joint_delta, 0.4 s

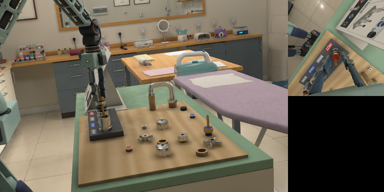R joints -5 30 36 109 -23 48 -89, 412 256 109, 1 0 -100, 61 79 1, 42. Torso joints 376. Base. Camera 365 -1171 436, 16 96 -24, 98 -19 -10

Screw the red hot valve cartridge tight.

R582538612501411526087500 B500500500
